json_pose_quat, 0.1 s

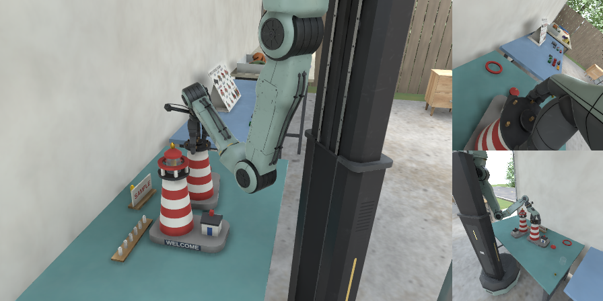R 194 -476 251, 4 -1 -100, -48 -88 -1, 99, tips 18 -2 149, 30 118 151, 8 115 150, -13 52 67. Base. Camera 475 758 810, -28 -86 -42, -95 30 1
{"arm": {"position": [0.194, -0.476, 0.251], "rotation": [0.001, -0.969, 0.247, -0.022], "gripper": 0.099, "thumb": [0.018, -0.002, 0.149], "index": [0.030, 0.118, 0.151], "middle": [0.008, 0.115, 0.150], "ring": [-0.013, 0.052, 0.067]}, "base": [0.000, 0.000, 0.000]}

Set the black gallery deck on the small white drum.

{"arm": {"gripper": 0.084, "thumb": [0.018, 0.001, 0.149], "index": [0.030, 0.117, 0.151], "middle": [0.008, 0.113, 0.150]}}
